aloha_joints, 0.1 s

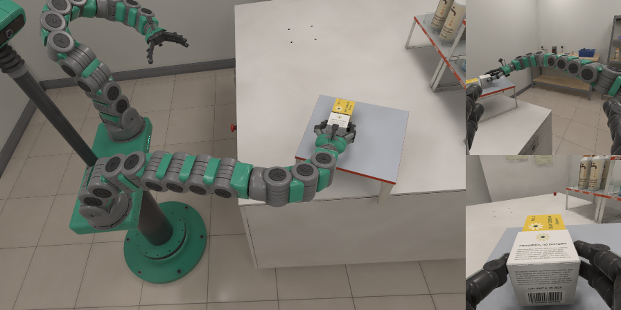R joints 4 25 8 4 72 27 1, 933 -115 220, 42 87 -24, 90 -43 0, 60, tips 0 -38 145, 12 39 146, -12 39 146. L joints 60 -1 21 34 36 29 -33, 364 218 377, 46 -88 -7, -89 -45 -9, 126, tips 0 75 145, 12 -74 147, -12 -74 147. Camera 659 -831 1053, -8 61 -79, 99 -4 -13
[1.053, -0.022, 0.373, 0.589, 0.635, 0.512, -0.581, 1.00, 0.000, 0.075, 0.145, 0.012, -0.074, 0.147, -0.012, -0.074, 0.147, 0.063, 0.428, 0.133, 0.073, 1.250, 0.480, 0.020, 0.47, 0.000, -0.038, 0.145, 0.012, 0.039, 0.146, -0.012, 0.039, 0.146]

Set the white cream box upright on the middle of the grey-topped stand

[1.053, -0.022, 0.373, 0.589, 0.635, 0.512, -0.581, 1.00, 0.000, 0.075, 0.145, 0.012, -0.074, 0.147, -0.012, -0.074, 0.147, 0.064, 0.424, 0.133, 0.076, 1.246, 0.478, 0.021, 0.35, 0.000, -0.022, 0.142, 0.012, 0.025, 0.145, -0.012, 0.025, 0.145]
